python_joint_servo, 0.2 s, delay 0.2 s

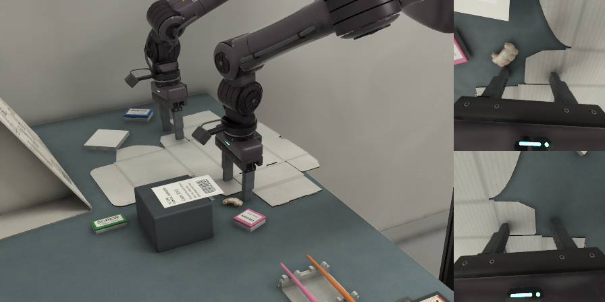R joints 76 11 -121 25 -61 28 -87, 621 -237 16, -4 9 -99, 36 -93 -10, 68. L joints 79 18 -113 75 -56 -3 -11, 505 60 16, 4 -9 -99, 35 -93 10, 69. Torso joints 796. Base. Camera 650 1084 614, -11 -89 -45, -99 14 -3
right.servo_j([1.324, 0.194, -2.106, 0.438, -1.061, 0.492, -1.520])
right.gripper.move(0.068)
left.servo_j([1.382, 0.307, -1.972, 1.313, -0.984, -0.046, -0.189])
left.gripper.move(0.069)
torso.move(0.796)
base.move(0.000, 0.000, 0.000)

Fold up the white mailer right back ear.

right.servo_j([1.300, 0.155, -2.154, 0.369, -1.048, 0.554, -1.518])
right.gripper.move(0.054)
left.servo_j([1.369, 0.294, -1.976, 1.289, -0.969, -0.042, -0.198])
left.gripper.move(0.056)
torso.move(0.794)
